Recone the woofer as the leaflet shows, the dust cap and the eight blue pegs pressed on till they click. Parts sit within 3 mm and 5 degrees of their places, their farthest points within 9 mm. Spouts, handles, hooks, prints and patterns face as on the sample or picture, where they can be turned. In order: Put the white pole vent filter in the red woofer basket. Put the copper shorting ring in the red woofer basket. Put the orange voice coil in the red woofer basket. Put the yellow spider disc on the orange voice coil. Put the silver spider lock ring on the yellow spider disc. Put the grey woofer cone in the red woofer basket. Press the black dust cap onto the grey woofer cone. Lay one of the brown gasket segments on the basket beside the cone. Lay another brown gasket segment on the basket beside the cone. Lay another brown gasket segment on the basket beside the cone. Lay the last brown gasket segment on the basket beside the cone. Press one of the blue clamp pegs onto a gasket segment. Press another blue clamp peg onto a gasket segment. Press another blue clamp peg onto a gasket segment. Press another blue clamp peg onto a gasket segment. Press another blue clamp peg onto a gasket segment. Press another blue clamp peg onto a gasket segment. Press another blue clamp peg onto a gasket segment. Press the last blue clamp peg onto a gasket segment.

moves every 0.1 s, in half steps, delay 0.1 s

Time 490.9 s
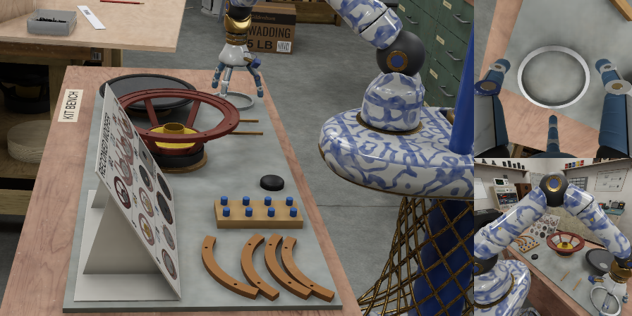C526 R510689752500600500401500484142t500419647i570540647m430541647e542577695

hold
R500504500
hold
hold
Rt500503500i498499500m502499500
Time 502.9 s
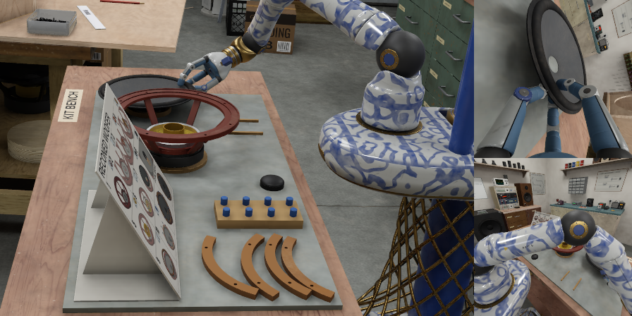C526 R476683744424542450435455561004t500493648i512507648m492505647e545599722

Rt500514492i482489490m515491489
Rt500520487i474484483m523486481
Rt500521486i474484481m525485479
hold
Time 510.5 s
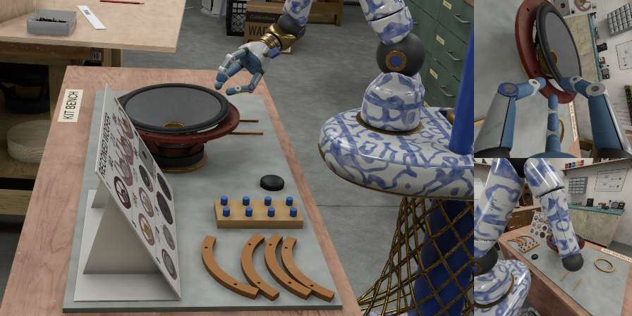C526 R504657684435545439425452545028t500478647i519511646m481511646e562557689

R504498505
hold
hold
R493478494502500499500t500497500i503501500m497502500
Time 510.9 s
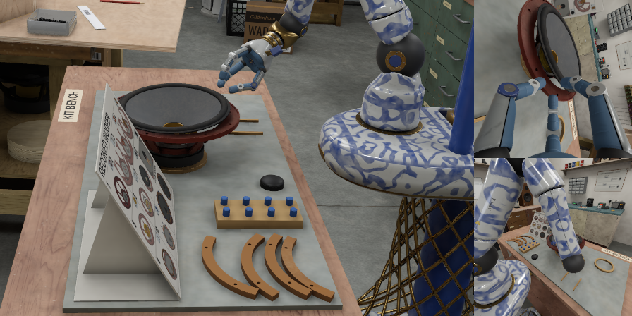C526 R505656685435545439425452545028t500478647i519511646m481511646e563556689

R484460483504500494500t500491500i507504500m492504500
R468458464516498480500t500486500i512507500m488507500
R451466449529498466500t500483500i515509500m485508500
R446476442538500461500
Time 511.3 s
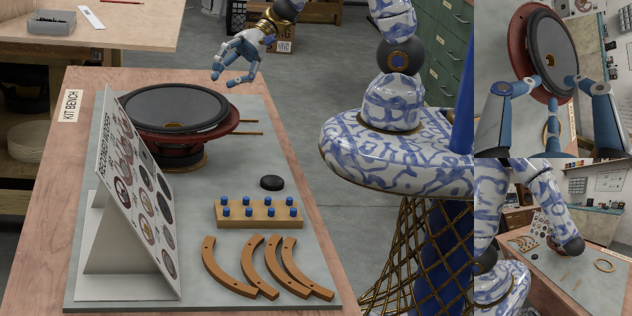C526 R500650680441556442419456540047t500467647i527516646m473516646e570551683

R447488444541502459500m493504500
R445504447541502457500
R444516448541502457500
R447528451541502457500
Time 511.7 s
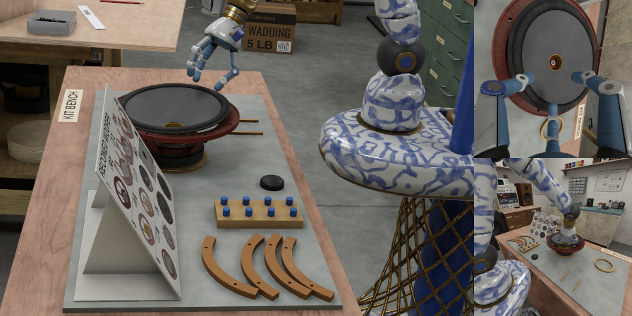C526 R489649668463586464408473529068t500458647i536521646m464521646e575547670

R452536453541502457500
R455544454540502460500
R456550457537502465500
R467550468525502477500
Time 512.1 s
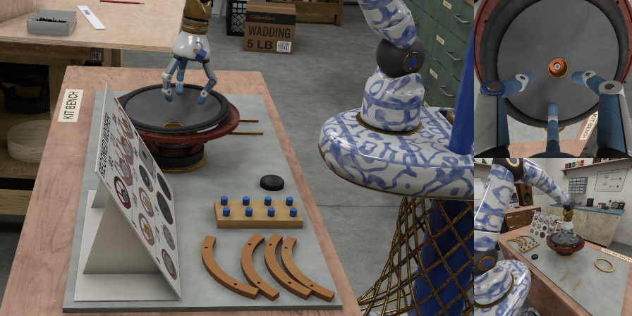C526 R479658659492599492403494525068t500458647i536521646m464521646e558557655

R481542480
R492524492502500499500e484520483
R499508498500500500500
hold
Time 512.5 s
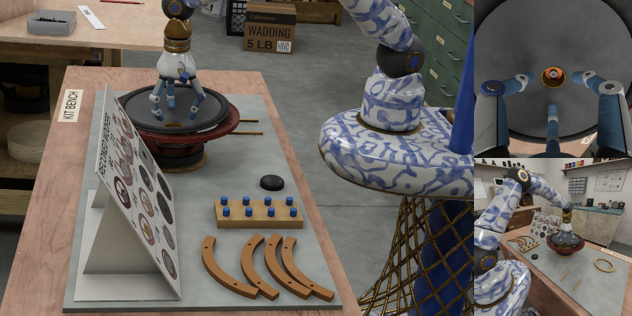C526 R476665655500600500403500525068t500458647i536521646m464521646e548567647

hold
hold
hold
R500502500
R498506501
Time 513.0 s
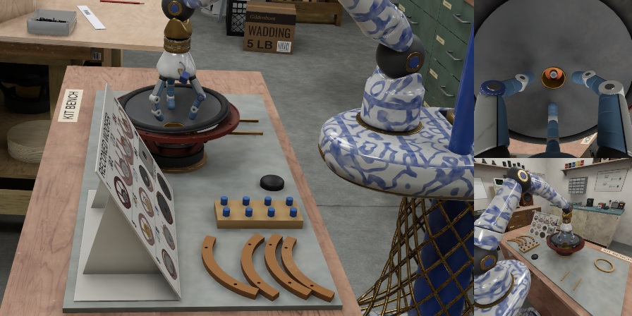C526 R476665655500600500403500525068t500458647i536521646m464521646e548567646

R498510501500502500500
R500510500
R500512500
R500512500
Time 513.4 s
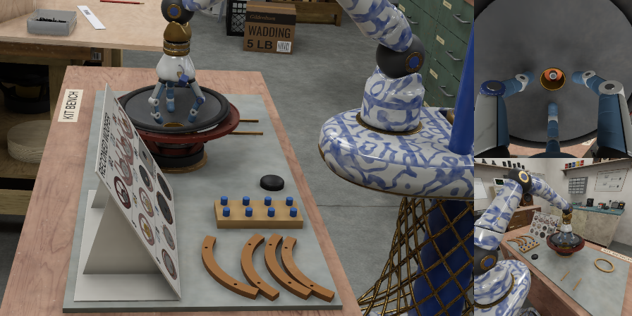C526 R475667655500600500403500526068t500458647i536521646m464521646e548568646

R500512500
R500510500
R500510500
R500510500
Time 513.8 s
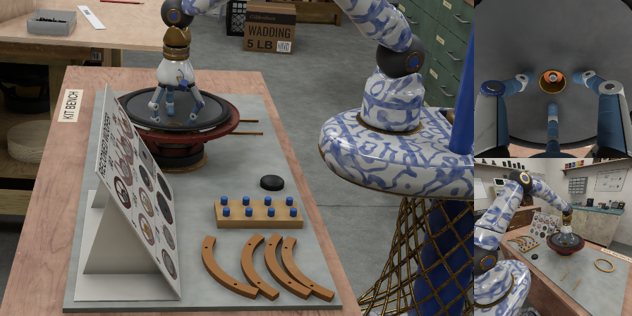C526 R475670655500600500403500526068t500458647i536521646m464521646e547569646

R500512500
R501512502
R501512502
R500512500
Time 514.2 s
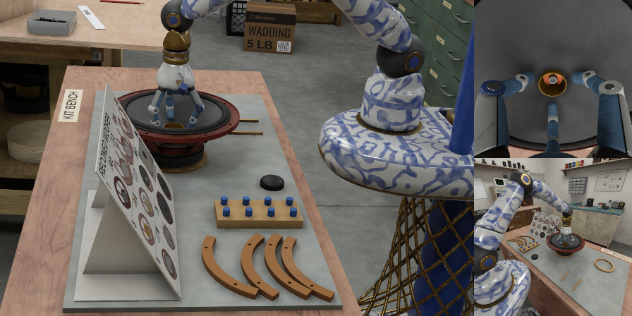C526 R475672655500600500403500526067t500458646i536521646m464521646e546570646

hold
R500500500
R500498500m499501501
Ri500500501
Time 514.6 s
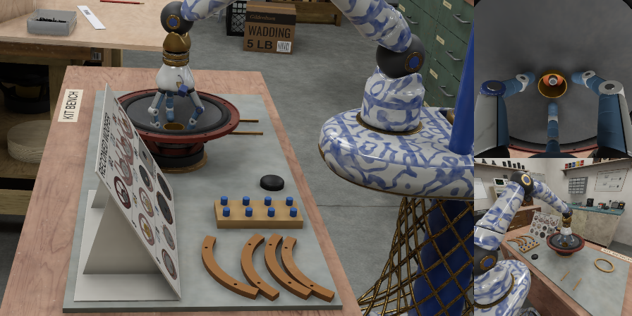C526 R475673655500600500403500526067t500459646i536521646m464520646e545570646

hold
hold
R507480497t500499500i501500500m498501500
R517458493
R538442482m499500500
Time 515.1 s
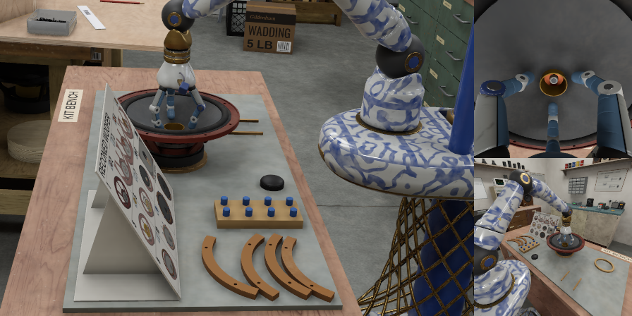C526 R476670655500600500403500526068t500458647i536521647m463521647e547569646

R559438471
R575438462m501500500
R583442461
R589456459
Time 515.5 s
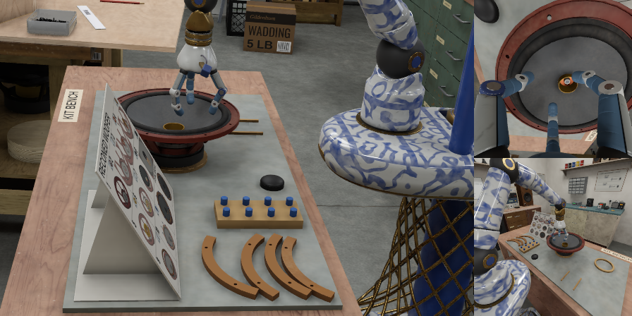C526 R489657648499600500403499526069t500458646i537521647m463521647e560558646

R592474455
R592498455
R593518457
R587538460501502497500
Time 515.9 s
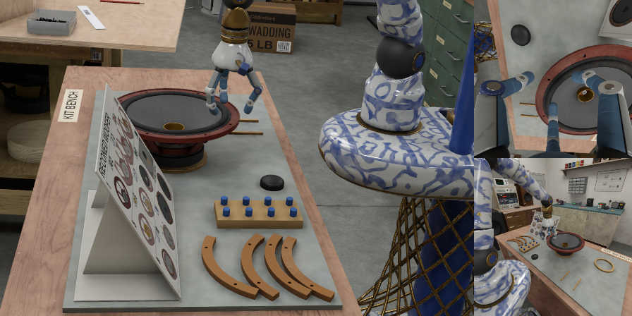C526 R512655638499600500403499526069t500458646i537521647m463522647e580548649

R582554462
R574566465
R567572468500500500500
R555580475
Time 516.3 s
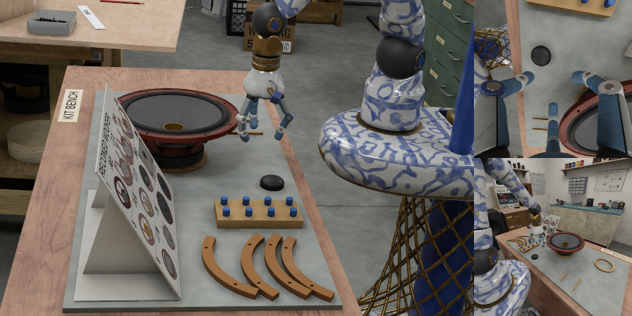C526 R528668630499600501404499527069t500458646i537521647m463522647e583548647

R542582481
R524566490
R511546495
R504524500
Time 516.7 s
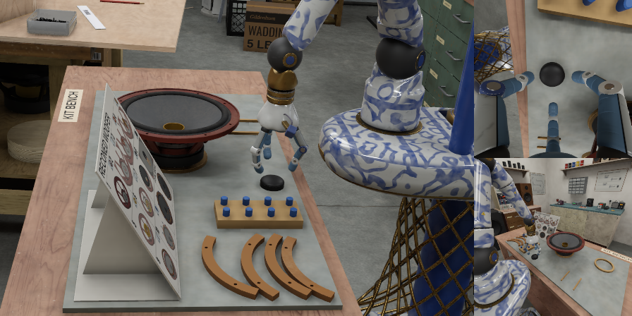C526 R534682627499600501404499527069t500458646i537521647m463522647e578551640

hold
R500500500
hold
hold
R498510501498502501500
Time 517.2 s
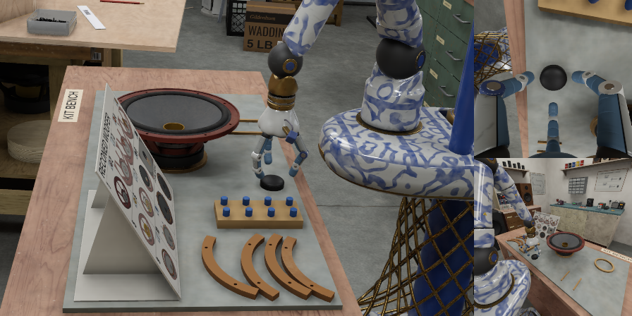C526 R534684627499600500404499527069t500458646i537521647m463522647e576552639

R498520501
R498524501
R501524502
R501524502
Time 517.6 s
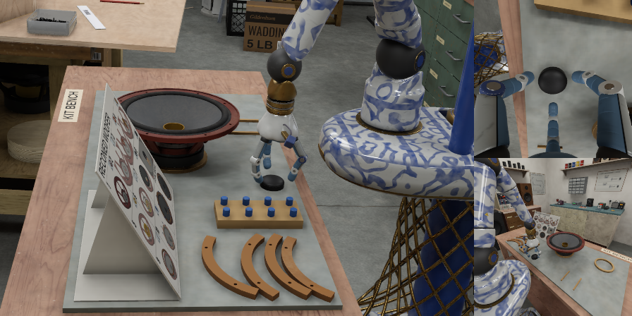C526 R534688627499600500404499528069t500458646i537521647m463522647e572555637

R500520500e486512486
R500512500e494508490
R500504500
hold
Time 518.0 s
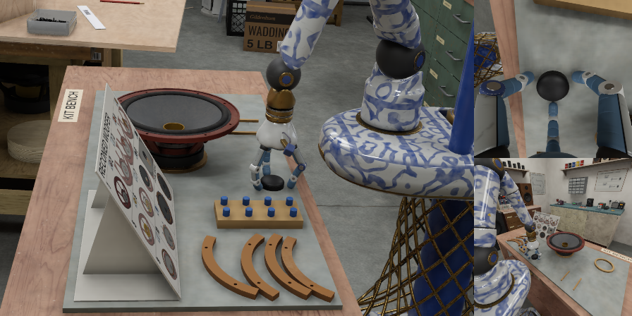C526 R534692627499600500404499528069t500458646i537521647m463522647e570556635

hold
Rt500503500i497499500m503498500
Rt500508500i492496500m507495500
Rt500512500i489494500m511493500
Rt500502500i497498499m503498499
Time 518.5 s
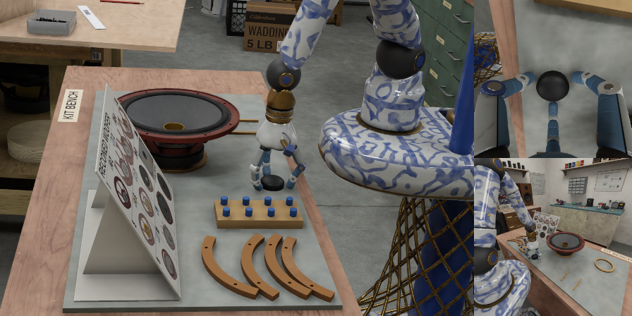C526 R534692627499600500404499528064t500460647i535520647m466520647e570557636

Rt500509497i488493496m512493496
Rt500517494i479488491m521488491
R500498500t500523492i472484487m527484487
R500484500i474485488
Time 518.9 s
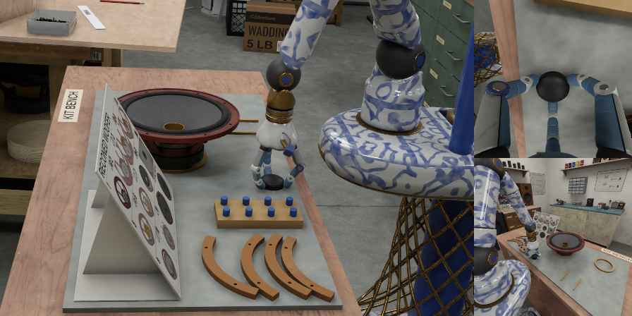C526 R534692627499600500404499528050t500467646i529516646m472516646e570557636

R498468501
R495446504
R487428505
R475416513
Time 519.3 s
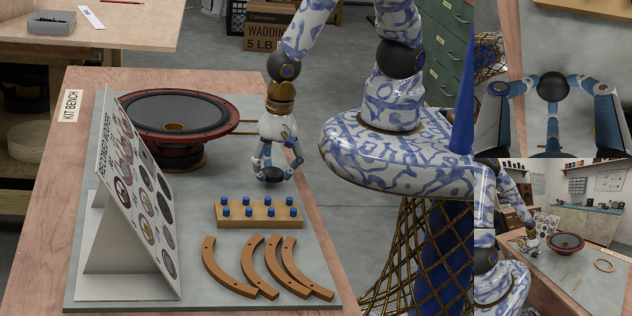C526 R533685628499600499404499528049t500468646i528516646m472516646e575553638

R460412519
R445414525
R436420529
R429428534
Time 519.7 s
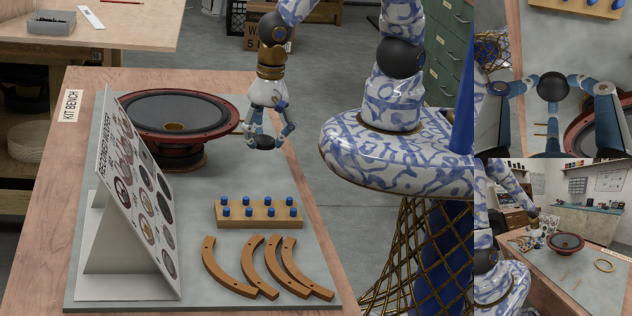C526 R525667631499600499404499528049t500468646i528516646m472516646e583548647

R424438536
R417452539500502500500
R411468541
R407490543
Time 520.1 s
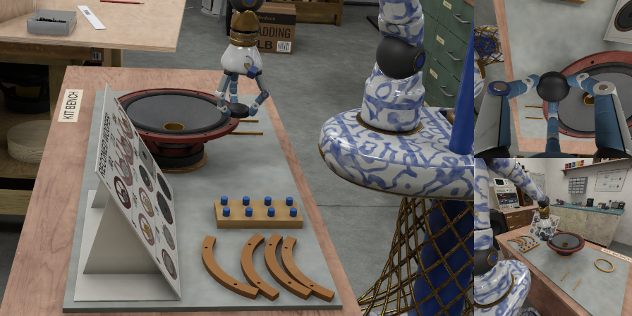C526 R507652640499600499404500529049t500468646i528516646m472516646e576550648

R407510543m527486488
R409532542
R415546540
R424558536
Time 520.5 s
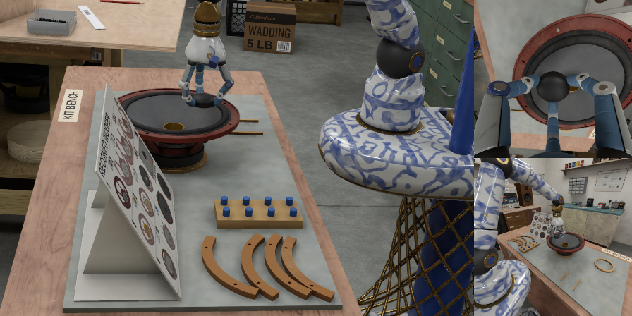C526 R490654648500600499404500529048t500468646i528516646m473516646e563556646

R439564530
R460556519
R480544508
R494524502
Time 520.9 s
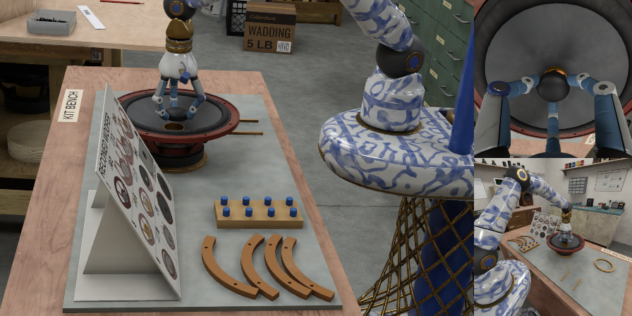C526 R476666654500600500404500529048t500468646i528516646m473516646e548567646

R498508501
hold
hold
R502502499e501502491
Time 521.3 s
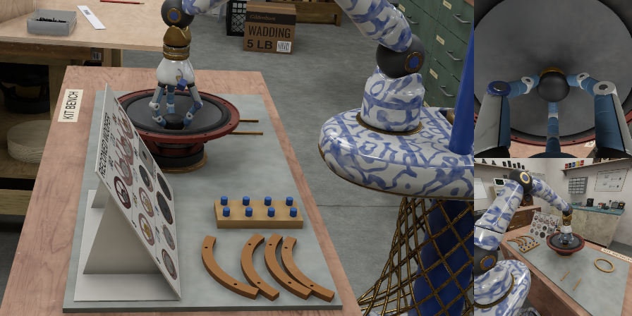C526 R475669655499600500404499529048t500468646i528516646m473516646e547569646

R503506501499500498500
R503510501
R501510502
R501510502
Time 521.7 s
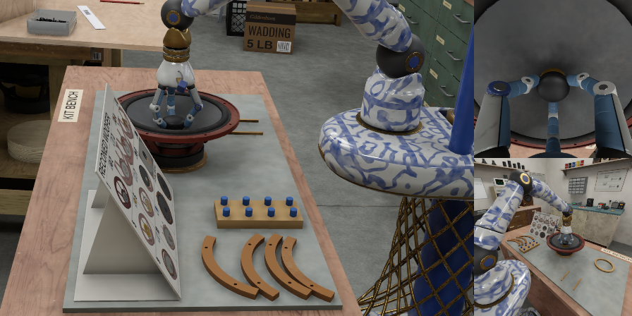C526 R475671655500600499404500529048t500468646i528516646m473516646e546569646

R500512500
R500512500i473486488m525485488
R500510500
R500512500
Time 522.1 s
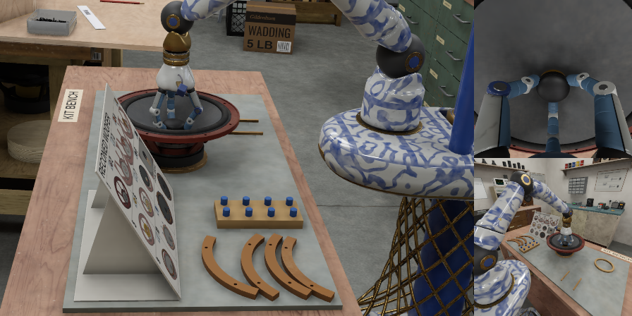C526 R475673655500600499404500529048t500468646i528516646m473516646e545570645

R500516500
hold
R500510500499500498500
R500504500i474485488
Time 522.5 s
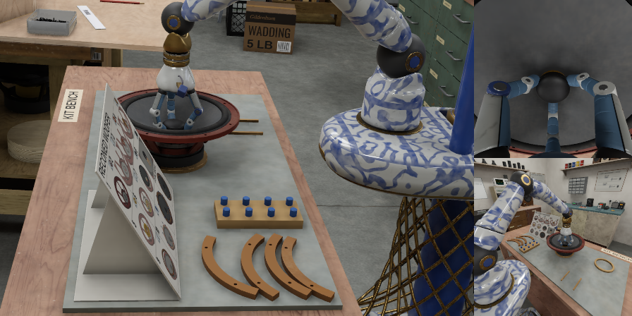C526 R476673655500600499404500529048t500468646i528517646m473516646e545571645

R500500500
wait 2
Rt500515495i481489492m519489492
R500500500t500504499i494497499m506497499
R500498500t500499500i501500500m499500500
R500494500t500499500i501501500m499501500
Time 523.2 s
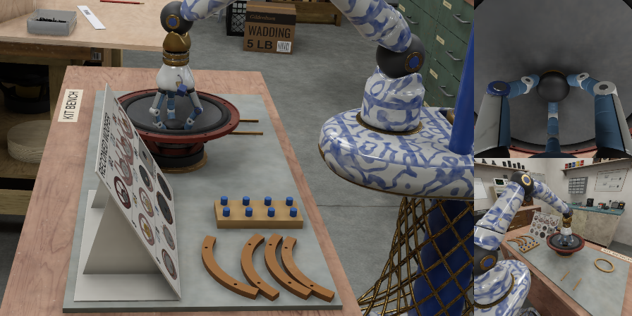C526 R475673655500600499404501529051t500466646i529517646m471517646e545570646

R502480499t500498500i501501500m499501500
R501462493t500498500i501501500m499501500
R509446470t500497500i503501500m497502500
R514440444500502500500t500497500i503502500m496502500
